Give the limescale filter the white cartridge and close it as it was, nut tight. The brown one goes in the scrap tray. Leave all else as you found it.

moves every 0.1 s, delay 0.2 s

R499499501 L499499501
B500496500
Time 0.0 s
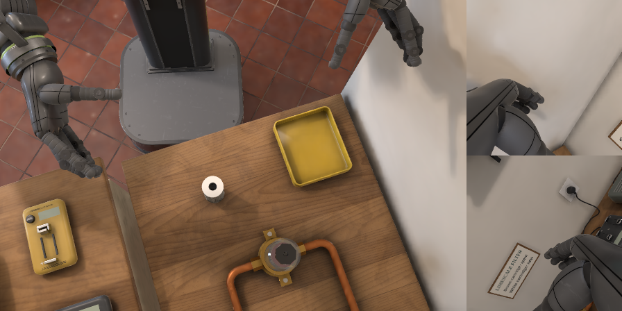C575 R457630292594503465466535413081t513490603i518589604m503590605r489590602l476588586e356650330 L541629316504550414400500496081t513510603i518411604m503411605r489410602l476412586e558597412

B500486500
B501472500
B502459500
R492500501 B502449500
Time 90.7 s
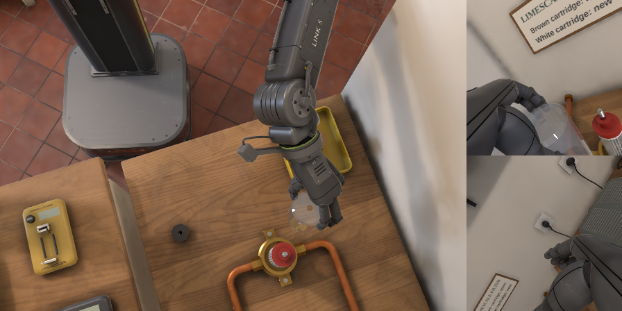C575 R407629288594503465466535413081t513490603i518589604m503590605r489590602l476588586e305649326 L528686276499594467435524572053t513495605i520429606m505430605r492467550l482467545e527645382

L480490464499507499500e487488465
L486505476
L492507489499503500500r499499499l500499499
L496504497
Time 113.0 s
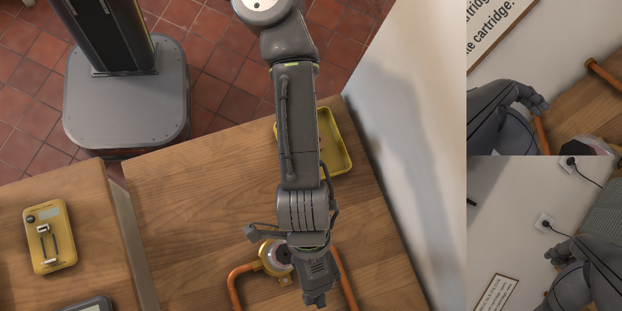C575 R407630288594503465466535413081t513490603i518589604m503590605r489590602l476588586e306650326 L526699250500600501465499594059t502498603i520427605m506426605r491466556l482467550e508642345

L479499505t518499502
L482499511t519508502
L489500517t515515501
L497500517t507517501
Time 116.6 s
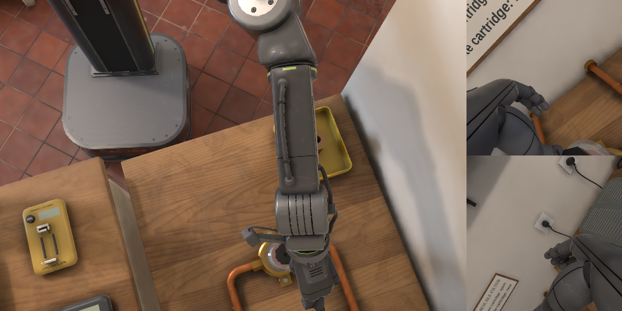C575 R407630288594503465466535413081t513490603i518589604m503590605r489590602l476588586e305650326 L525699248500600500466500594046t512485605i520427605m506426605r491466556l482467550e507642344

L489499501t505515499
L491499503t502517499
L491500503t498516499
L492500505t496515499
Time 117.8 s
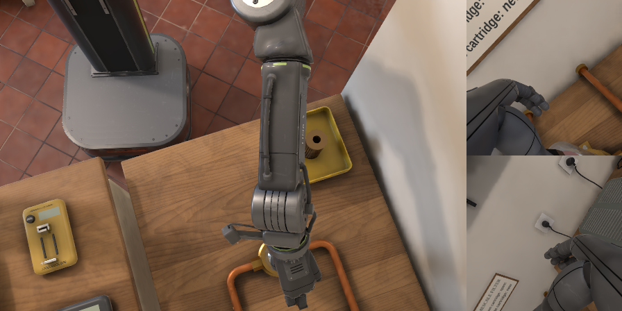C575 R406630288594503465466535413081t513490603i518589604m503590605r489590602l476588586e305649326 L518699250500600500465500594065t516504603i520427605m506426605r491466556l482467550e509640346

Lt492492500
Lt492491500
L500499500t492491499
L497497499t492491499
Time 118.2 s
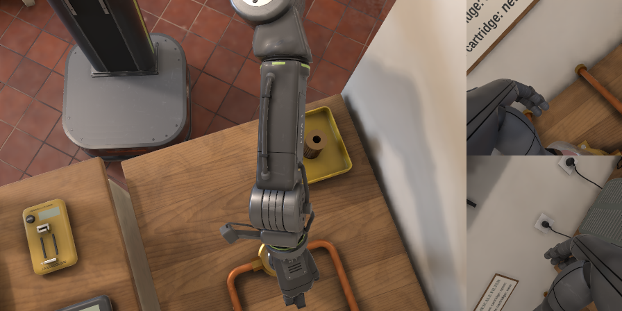C575 R406630288594502465466535413081t513490603i518589604m503590605r489590602l476588586e305649326 L518699250500600500465500594062t514501604i520427605m506426605r491466556l482467550e509640346

L496493499500500500500t491491499
L497486501500499500500t492492499
L499483505500495500500
L502487510500489500500t495495500
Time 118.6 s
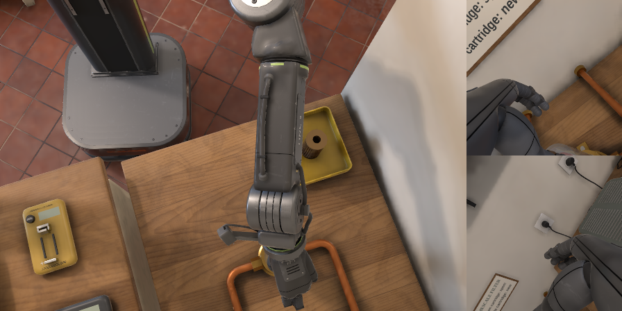C575 R406630288594503465466535413081t513490603i518589604m503590605r489590602l476588586e305650326 L517698249500600500464500593056t512495604i520427605m506426605r491466556l482467550e508639346

L502493514500484500500t502495501i500505500m500505500
L502497515500480499500t506498501
L502499516500479499500t506500501i500505500m500505500
L503500516500478499500t503498500i500501500m500501500e503501504
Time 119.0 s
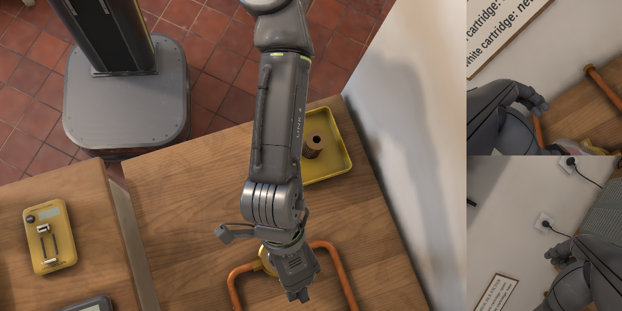C575 R407630288594503465466535413081t513490603i518589604m503590605r489590602l476588586e306649326 L518695252500600500453500588046t508488604i520429605m506429605r491466556l482467550e509637347

L503500516500479500500t502492500i500503500m500503500r500500498l500500499e504506504
L503500515500481500500t500501500i500501500m500501500r501500500l500500501e502504501
L502500512500485500500t500503500r501500500l500500501e500501500
Lr500500501e499501498
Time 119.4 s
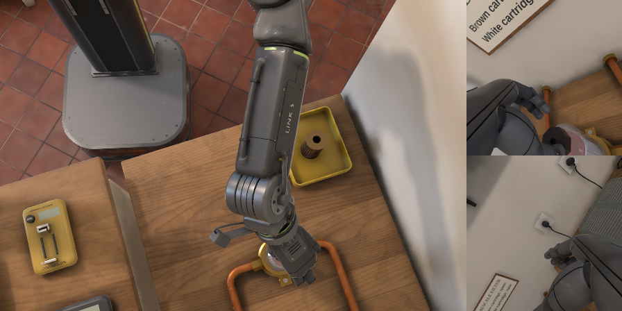C575 R406630288594503465466535413081t513490603i518589604m503590605r489590602l476588586e305649326 L519695257500600500433500574039t513484604i520433605m506432605r491466555l482467549e511636349

hold
hold
hold
hold
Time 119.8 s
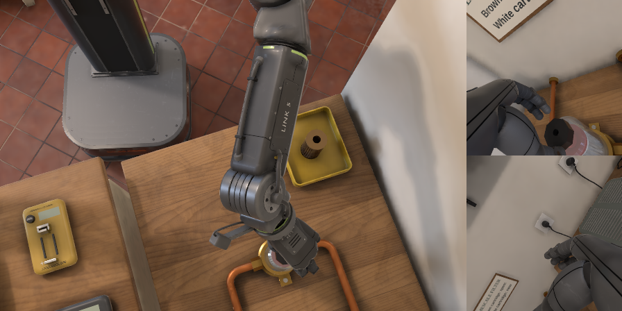C575 R406630288594503465466535413081t513490603i518589604m503590605r489590602l476588586e305649326 L519695259500600500425500567043t512488604i520433605m506432605r492466556l482467551e511636350

L499504501
L498509501
L498510501
L499509501t500497500i500503500m500502500
L499506501t500495500i500505500m500505500
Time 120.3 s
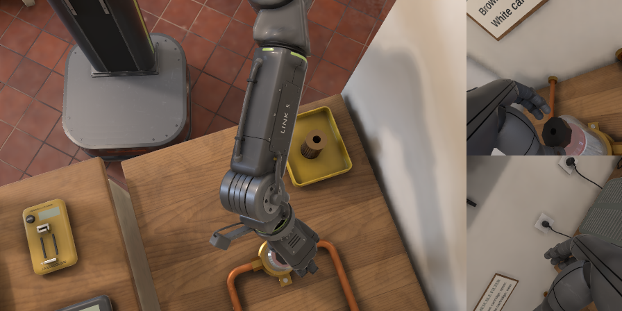C575 R406630288594503465466535413081t513490603i518589604m503590605r489590602l476588586e305649326 L519697259500600500425500567043t512488604i520433605m506432605r492466556l482467551e511637350

L499504501t500495500i500505500
Lt500496500i500505500m500505500
Lt500496500i500499500m500505500
Li500499500m499500500
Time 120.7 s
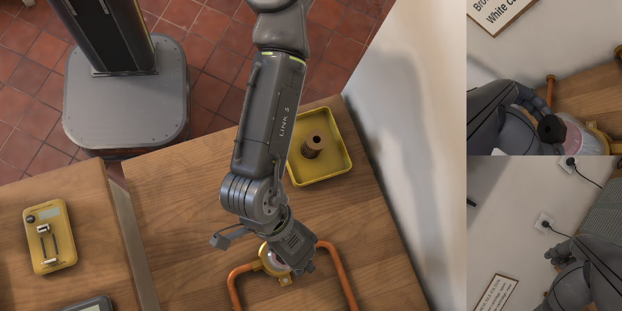C575 R406630288594503465466535413081t513490603i518589604m503590605r489590602l476588586e305649326 L519699259500600500425500567034t513484604i520437605m506437605r492466556l482467551e511638349

Lt501488498i499507499m499505499r500500499l500500499
Lt502476493i499514497m499512496r500500497l500500498
Lt502476492i499514497m500513496l501500498
L500499502500504500500t503475492i498515497m500514496r500500497l501500498
L500499502500513500500t503474491m500515495l501500498
L500499502500521500500i498514496r500500498
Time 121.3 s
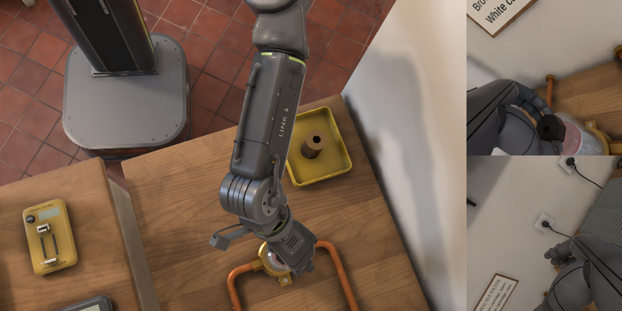C575 R406630288594503465466535413081t513490603i518589604m503590605r489590602l476588586e305649326 L519700259500600500426500567029t512481604i520439605m505439605r492466553l482467549e511638349

L499499502500526500500t502470488i498516495m500516494r500500498l500500498
L499499501500528500500t501467486i498518494m500517493r500500498l500500498
L499499501500528500500t501466485i498519494m500518493r500500498e506502509
L499499501499528500500r500499498l500500498
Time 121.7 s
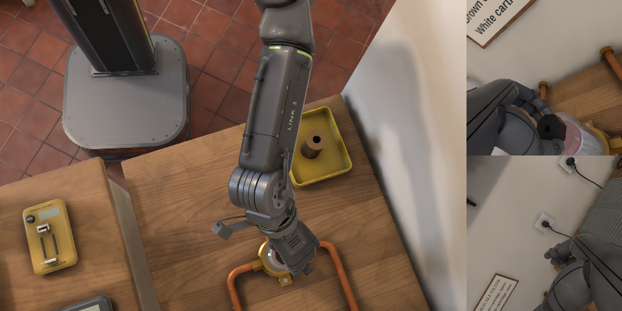C575 R406630288594503465466535413081t513490603i518589604m503590605r489590602l476588586e305649326 L519700259500600500439500579028t515480604i520439605m505439605r492466551l483467547e514639352

L499499501499528500500m499518493
L499499501499528500500i497518495l500499498
L499499501500528500500
L499499501500528500500r499499499
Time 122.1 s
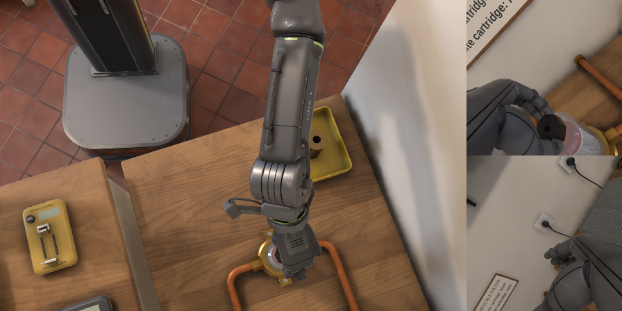C575 R406630288594503465466535413081t513490603i518589604m503590605r489590602l476588586e305650326 L519700259500600500468500595028t514480604i521440605m506439605r492466549l482467544e516640355

L500499501500528500500
L499499501500529500500
L499499501499529500500
L499499501499529500500
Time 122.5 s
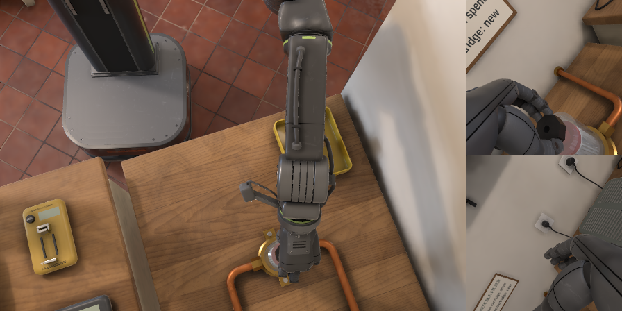C575 R406630288594503465466535413081t513490603i518589604m503590605r489590602l476588586e305650326 L519700259500600500499500600028t514480604i520440605m505439605r491465548l482466543e517643356

L499499500499528500500
L499499500500523500500
L499499500500515500500t500466485r500499499l500499500
hold
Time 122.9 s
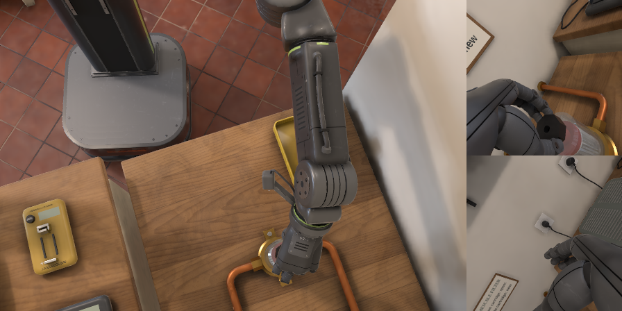C575 R406630288594503465466535413081t513490603i518589604m503590605r489590602l476588586e305650326 L519700259500600500531500595028t514480604i520440605m505440605r491465548l482466543e515647354

hold
hold
L499499501
hold
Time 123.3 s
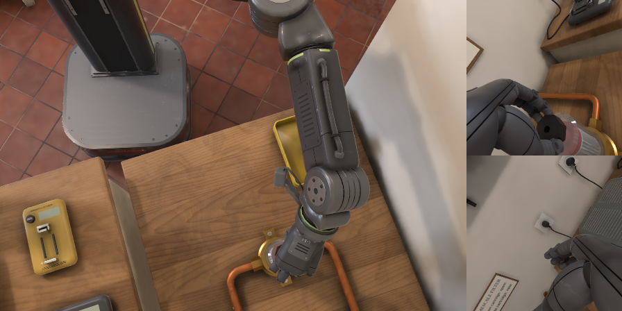C575 R406630288594503465466535413081t513490603i518589604m503590605r489590602l476588586e306650326 L519700259500600500543500590028t514481604i520441605m505440605r491464547l482465543e513649351

hold
L499499501500497500500t499473490i498513496m500513495
L499499501500495500500t499490498i499504499m500505499
L499499501500495500500t500501500i500499500m500499500
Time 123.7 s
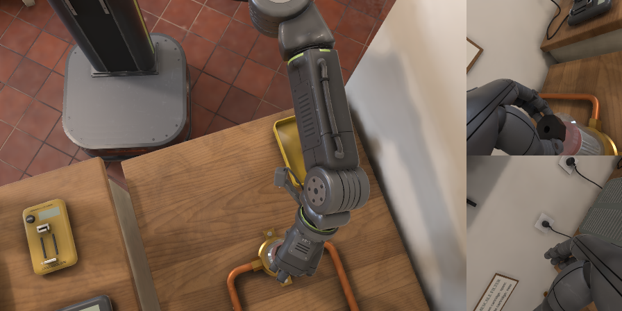C575 R406630288594503465466535413081t513490603i518589604m503590605r489590602l476588586e305650326 L519700259500600500543500590028t514481604i520441605m505440605r491464547l482465543e513649351

Li500499500m500499500
L499498501t501501500i500498500m500498500
L499496501500496500500t501501500i500498500m500498500
L499496501500482499500t500506500i500495500m500495500r500501501l500500501e504488507
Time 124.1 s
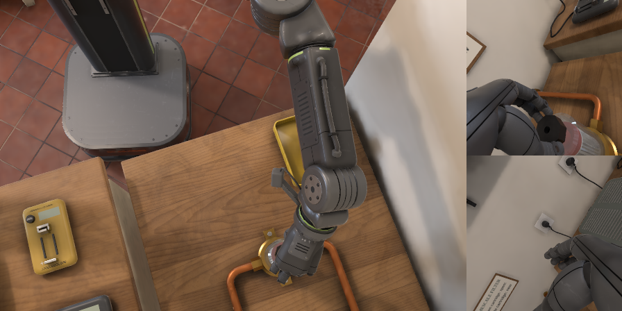C575 R406630288594503465466535413081t513490603i518589604m503590605r489590602l476588586e305650326 L519700259500600500539500592032t513483604i521439605m505438605r491464547l482465543e514648352

L499497501500466499500t500508500i499493500m500494500l500500502
L499498502500454500500t499505500i499496500m501497500r500501505l500501503
L498498502499449500500t499501500r500501504l501502505
L498498501499447500500i500501500l500501503
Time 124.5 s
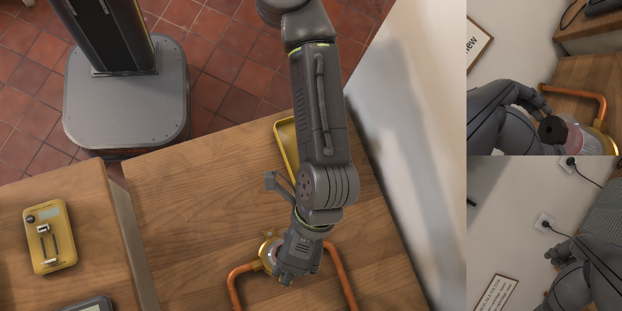C575 R407630288594503465466535413081t513490603i518589604m503590605r489590602l476588586e305649326 L519699259501600501523499597042t513488605i520434605m505433605r491465548l481465544e516645354

L498498500499446500500t500499500r500501503
L499498500499445500500t500499500l500500501e484485480
L499498500499448499500r500501502
L499497500499462499500r500500502l501500501
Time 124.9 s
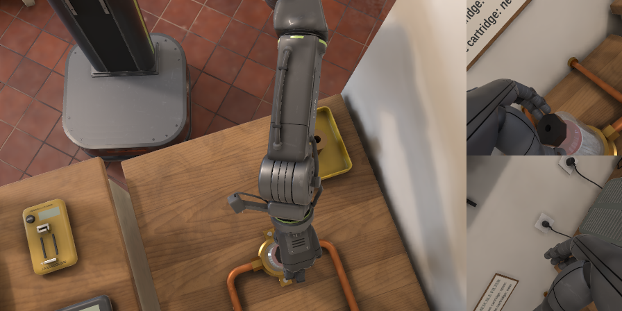C575 R406630288594503465466535413081t513490603i518589604m503590605r489590602l476588586e305649326 L519699260500600501465499594044t513489605i520433605m506432605r491466552l481467548e516640355

L499498501l501500501
hold
hold
L500499501500499499500l500501501
